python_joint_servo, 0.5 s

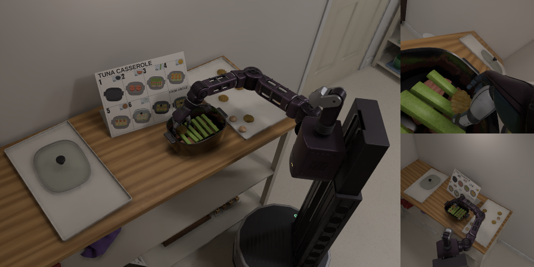R joints 92 42 -88 81 94 -56 -4, 606 -136 69, 1 1 -100, 74 67 2, 40, tips 12 3 104, 13 75 105, 5 37 62, -8 34 56, -18 33 50. Torso joints 566. Base. Camera 481 1078 1398, 2 -67 -74, -99 -10 6
arm.servo_j([1.612, 0.740, -1.536, 1.408, 1.639, -0.977, -0.077])
arm.gripper.move(0.040)
arm.move_thumb(0.012, 0.003, 0.104)
arm.move_index(0.013, 0.075, 0.105)
arm.move_middle(0.005, 0.037, 0.062)
arm.move_ring(-0.008, 0.034, 0.056)
arm.move_little(-0.018, 0.033, 0.050)
torso.move(0.566)
base.move(0.000, 0.000, 0.000)

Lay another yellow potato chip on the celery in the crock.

arm.servo_j([1.706, 0.714, -1.480, 1.353, 1.694, -1.110, -0.088])
arm.move_little(-0.017, 0.033, 0.050)
